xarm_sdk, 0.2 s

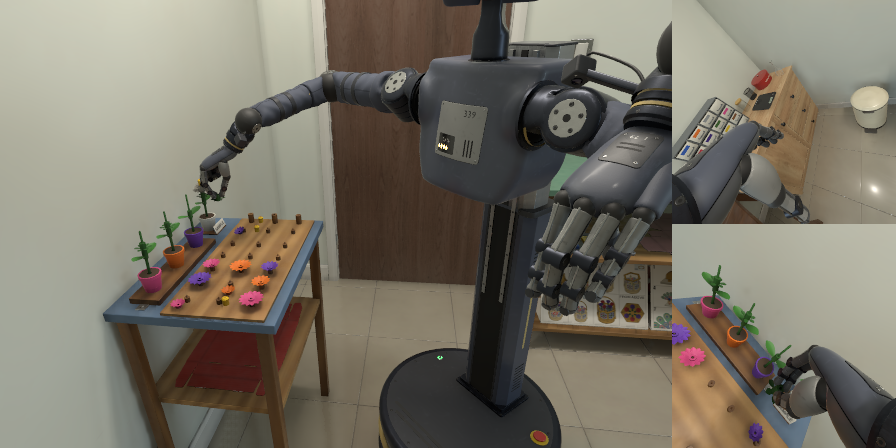R 500 -532 165, 4 -1 -100, 92 -40 4, 4, tips 15 37 124, 24 58 125, 6 56 125, -10 43 56, -22 42 51. L 423 440 360, 0 0 -100, -100 0 0, 96, tips 15 12 123, 21 -106 124, 4 -106 125, -13 -107 122, -28 -104 102. Base. Camera 803 624 588, -46 -78 -43, -85 53 -5
right.set_servo_cartesian([500.2, -531.9, 164.7, 177.8, -0.2, 66.4])
right.set_gripper_position(39)
right.move_thumb(14.9, 37.4, 124.2)
right.move_index(24.2, 57.8, 125.2)
right.move_middle(6.3, 55.7, 125.5)
right.move_ring(-10.1, 43.1, 55.8)
right.move_little(-22.0, 41.9, 50.7)
left.set_servo_cartesian([422.9, 440.5, 360.0, -180.0, 0.0, -90.0])
left.set_gripper_position(850)
left.move_thumb(15.0, 12.0, 123.1)
left.move_index(21.1, -105.7, 124.2)
left.move_middle(4.0, -106.2, 125.3)
left.move_ring(-12.6, -106.9, 121.5)
left.move_little(-28.2, -104.4, 102.2)
base.move(0.0, 0.0, 0.0)

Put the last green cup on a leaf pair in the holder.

right.set_servo_cartesian([529.1, -544.7, 199.6, 177.3, 0.1, 68.4])
right.set_gripper_position(0)
right.move_thumb(15.4, 47.8, 121.0)
right.move_index(22.9, 52.2, 123.3)
right.move_middle(6.0, 50.4, 123.2)
right.move_ring(-10.2, 43.4, 55.7)
right.move_little(-21.6, 41.9, 50.6)
left.set_servo_cartesian([423.1, 440.5, 359.8, -180.0, 0.0, -90.0])
base.move(0.0, -0.1, 0.0)
